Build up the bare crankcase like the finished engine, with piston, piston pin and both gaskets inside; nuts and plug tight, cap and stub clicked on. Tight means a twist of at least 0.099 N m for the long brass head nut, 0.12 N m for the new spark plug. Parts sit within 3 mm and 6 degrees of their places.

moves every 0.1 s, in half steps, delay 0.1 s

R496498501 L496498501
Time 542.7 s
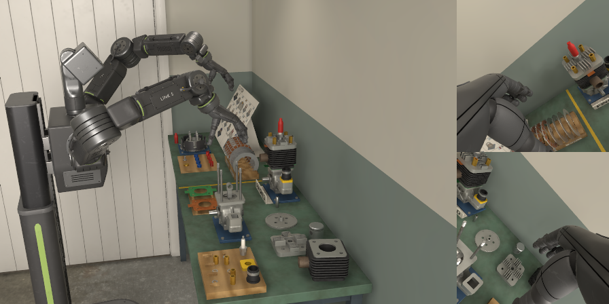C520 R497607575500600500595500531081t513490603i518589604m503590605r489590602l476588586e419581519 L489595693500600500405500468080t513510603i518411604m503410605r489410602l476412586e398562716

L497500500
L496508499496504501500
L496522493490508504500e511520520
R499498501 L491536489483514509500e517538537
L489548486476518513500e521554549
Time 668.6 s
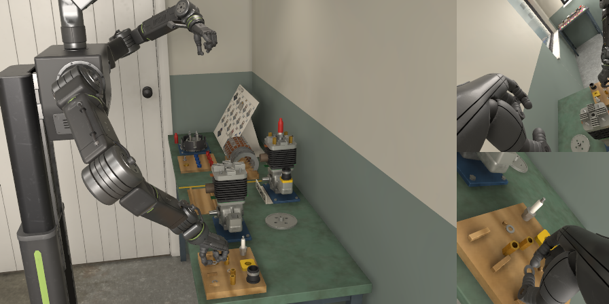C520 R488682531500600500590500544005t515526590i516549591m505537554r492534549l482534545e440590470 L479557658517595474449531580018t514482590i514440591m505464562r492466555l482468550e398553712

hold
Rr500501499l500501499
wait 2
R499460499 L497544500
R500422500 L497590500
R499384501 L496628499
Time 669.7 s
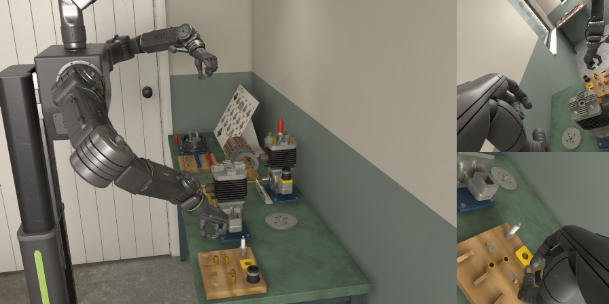C520 R488657532499600499589501545005t515526590i516549591m505537554r492535548l482535544e437575464 L479585658517595474449531580018t514482590i514440591m505464562r492466555l482468550e393560713

R517398579497490506500 L497638500
R520422602497488506500e574514539 L497630500
R524444617497488506500 L497616500e513520499
R527462626497490506500 L497578500
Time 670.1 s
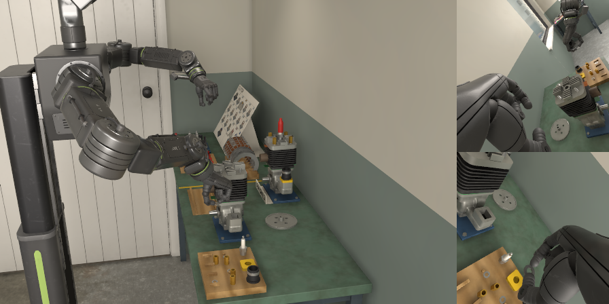C520 R491641546496600498586505550005t515526590i516549591m505537554r492535548l482535544e447577469 L479609658516595474449531580018t514482590i514440591m505464562r492466555l482468550e393565713

R527470629497490506500 L497538500501500499500
R526474630499490504500
R526476630499490504500
R526476630499490504500
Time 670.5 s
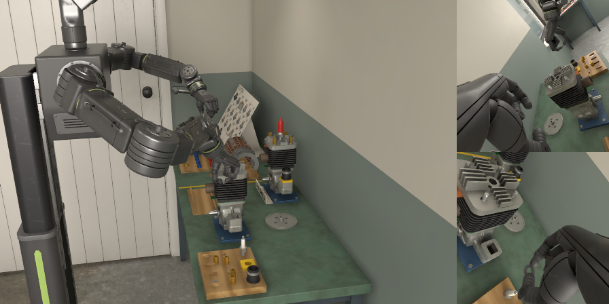C520 R497635572492600495582509556005t515526590i516549591m505537554r492535548l482535544e464582487 L479616658517595474449531580018t514482590i514440591m505464562r492466555l482468550e394565713

R527476631497492503500e577508624
R527478631497490503500e571488627
R527480631497490503500e564472629
R527490629499490504500e550476629
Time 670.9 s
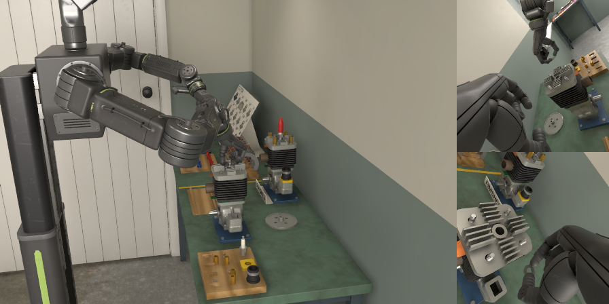C520 R501632592490599492579512560005t515526590i516549591m505537554r492535548l482535544e477582509 L479616658517595474449531580018t514482590i514440591m505464562r492466555l482468550e394565713

R526504619499492504500e533494626
R519528589499494501500
R511546554500496500500
R504542521
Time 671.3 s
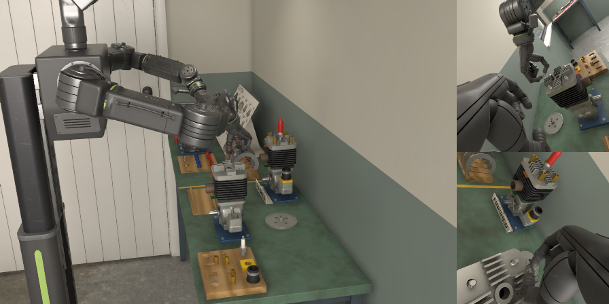C520 R505633612488599490576516563005t515526590i516549591m505537554r492535548l482535544e481582527 L479616659517595474449531580018t514482590i514440591m505464562r492466555l482468550e394565713

R501524504
hold
hold
R499500499500500500500
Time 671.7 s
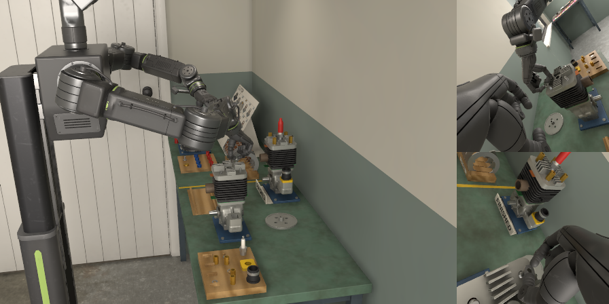C520 R505638613488599490575515564005t515526590i516549591m505537554r492535548l482535544e480584528 L479616658517595474449531580018t514482590i514440591m505464562r492466555l482468550e394565713

hold
hold
R499498496
hold
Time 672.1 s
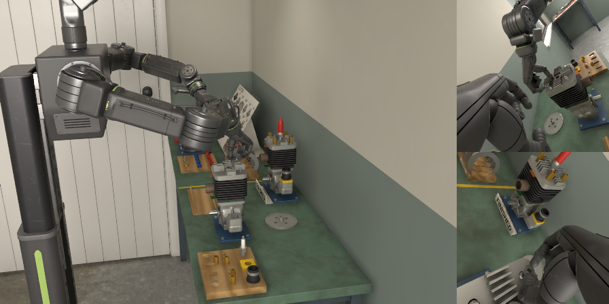C520 R505638614488599490575516564005t515526590i516549591m505537554r492535548l482535544e480584528 L479616658517595474449531580018t514482590i514440591m505464562r492466555l482468550e394565713

R499498493 L497496494
R499498493
hold
hold
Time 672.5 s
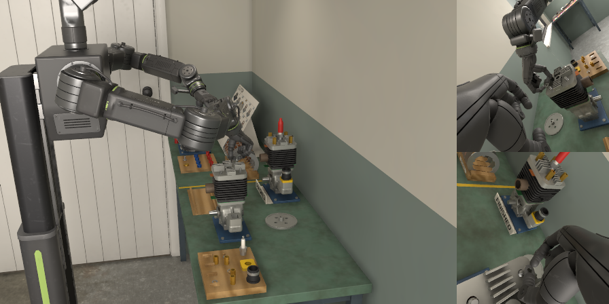C520 R505638613488599490575516564005t515526590i516549591m505537554r492535548l482535544e480584527 L479616658517595474449531580018t514482590i514440591m505464562r492466555l482468550e394565713

hold
R496502499
R496504499
R496506499
hold
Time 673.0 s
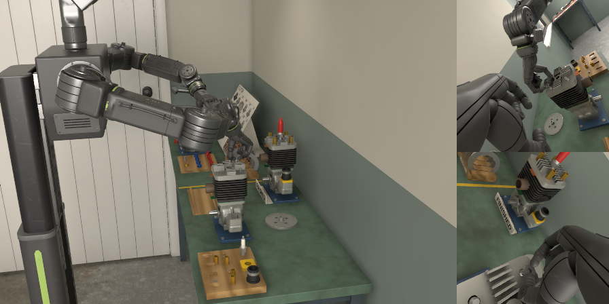C520 R505639613488599490575516564005t515526590i516549591m505537554r492535548l482535544e480584527 L479616658517595474449531580018t514482590i514440591m505464562r492466555l482468550e394565713

R499504499
hold
R500502497
R500502497
